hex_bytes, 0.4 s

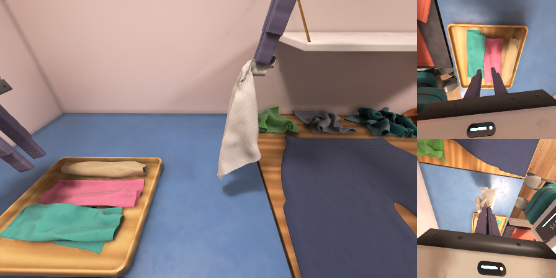R 94 57 322, -20 98 1, -2 0 -100, 3. L -361 236 259, 20 98 3, -15 0 99, 28. Base. Head 8 36. Camera 407, 0 59 81, 100 0 0

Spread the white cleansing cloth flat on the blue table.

800800800800800800F8F800800800800800800C85800800800800800
